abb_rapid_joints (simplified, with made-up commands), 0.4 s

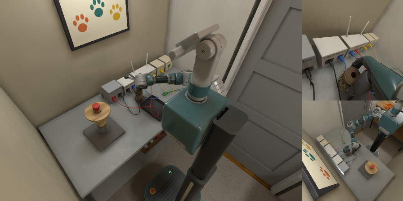R joints 50 36 -65 103 22 -103 116, 562 -151 99, 15 11 -98, 50 -87 -2, 51, tips 15 10 124, 24 77 125, 6 76 125, -10 43 56, -22 42 51. Torso joints 768. Base. Camera -142 439 961, 48 -49 -73, -70 -71 2
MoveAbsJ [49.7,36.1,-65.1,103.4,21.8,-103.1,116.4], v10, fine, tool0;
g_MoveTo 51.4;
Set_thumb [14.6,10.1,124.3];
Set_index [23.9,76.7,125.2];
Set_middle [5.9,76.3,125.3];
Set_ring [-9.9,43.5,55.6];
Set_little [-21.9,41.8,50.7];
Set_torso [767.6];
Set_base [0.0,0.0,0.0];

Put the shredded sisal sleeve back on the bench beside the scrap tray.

MoveAbsJ [49.2,36.1,-65.2,103.0,21.4,-102.4,116.5], v20, fine, tool0;
g_MoveTo 36.4;
Set_thumb [16.0,25.5,122.6];
Set_index [23.5,69.5,124.3];
Set_middle [6.5,68.2,123.4];
Set_ring [-10.0,43.7,55.4];
Set_little [-21.5,41.8,50.7];
